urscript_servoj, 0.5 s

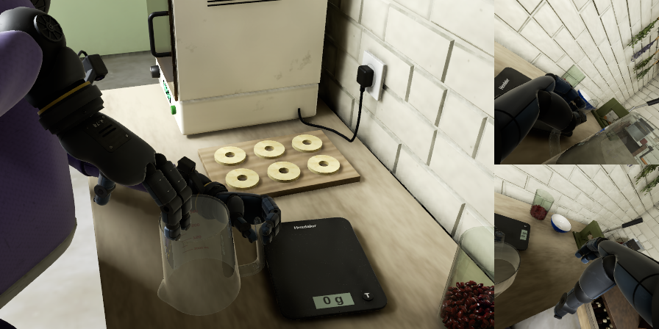R joints 99 1 -87 106 -120 100 -79, 407 72 282, 0 0 -100, 100 0 0, 83, tips 17 -11 104, 26 92 107, 7 92 107. L joints -14 14 6 105 115 -16 -13, 457 281 105, 64 -77 -1, -77 -64 -5, 3, tips 17 -29 105, 26 -48 106, 7 -48 106. Torso joints 424. Camera 723 -287 655, -38 74 -56, 89 46 1
servoj([1.7307, 0.0202, -1.5250, 1.8413, -2.0871, 1.7377, -1.3773]) # right
rq_move(0) # right
set_thumb([0.017, -0.011, 0.104]) # right
set_index([0.026, 0.092, 0.107]) # right
set_middle([0.007, 0.092, 0.107]) # right
servoj([-0.2406, 0.2450, 0.1106, 1.8273, 2.0109, -0.2745, -0.2224]) # left
rq_move(245) # left
set_thumb([0.017, -0.029, 0.105]) # left
set_index([0.026, -0.048, 0.106]) # left
set_middle([0.007, -0.048, 0.106]) # left
set_torso([0.424])

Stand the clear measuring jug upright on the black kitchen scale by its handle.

servoj([-0.1645, 0.4414, 0.0603, 1.9289, 1.8647, -0.1927, -0.2048]) # left
rq_move(255) # left
set_thumb([0.022, -0.062, 0.086]) # left
set_index([0.026, -0.024, 0.090]) # left
set_middle([0.007, -0.034, 0.099]) # left
